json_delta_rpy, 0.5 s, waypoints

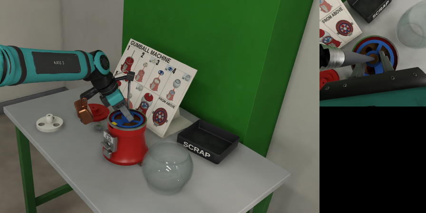R 579 226 160, 53 -10 -84, -19 -98 0, 38. Camera 101 -700 776, 48 73 -48, 86 -50 9

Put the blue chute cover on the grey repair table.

{"arm": {"position": {"x": -17.5, "y": 12.0, "z": 193.7}, "rotation": {"roll": 0.1, "pitch": -0.1, "yaw": -0.1}, "grip": 0.26}}
